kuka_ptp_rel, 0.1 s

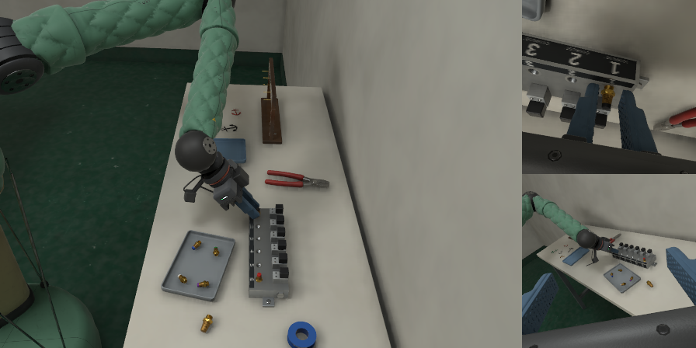R joints 47 23 -10 119 -74 82 -14, 648 -92 1227, -5 98 -19, 100 3 -9, 110. L joints -33 98 11 136 39 -78 107, 565 531 848, 43 44 -79, -71 70 0, 22. Torso joints 595. Camera 1085 -32 1563, -52 58 -62, 72 69 5

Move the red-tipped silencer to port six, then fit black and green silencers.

L: PTP_REL {A1 1.51, A2 -0.35, A3 0.43, A4 -2.17, A5 8.06, A6 1.02, A7 -4.63}
